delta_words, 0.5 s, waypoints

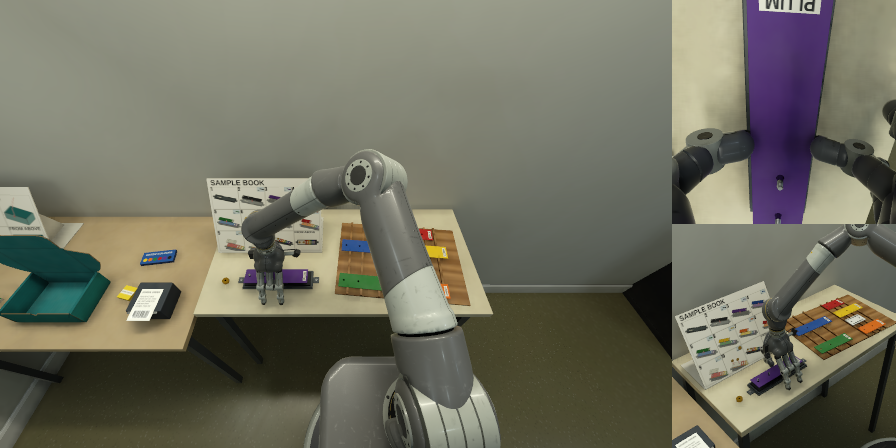R -219 862 485, 0 100 -1, 0 -1 -100, 46, tips 0 -37 160, 30 94 176, 0 32 161, -30 94 176. Base. Camera 900, 0 76 65, 100 0 0

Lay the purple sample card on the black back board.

R down 16 tipaway 0 close 15t500503498i500500500m500496499r500500500 B500500500
